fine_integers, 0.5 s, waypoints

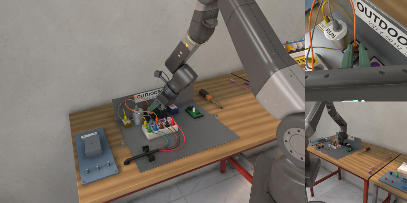R 616 -289 835, 71 10 -70, 14 -99 0, 11. Base. Camera 168 496 1333, 43 -78 -46, -89 -44 -10
61610,-28860,83549,-28381,-1911,-11952,1061,0,0,0

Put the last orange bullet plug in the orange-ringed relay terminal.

61528,-28877,83530,-28437,-1890,-11741,2561,-1,-3,0
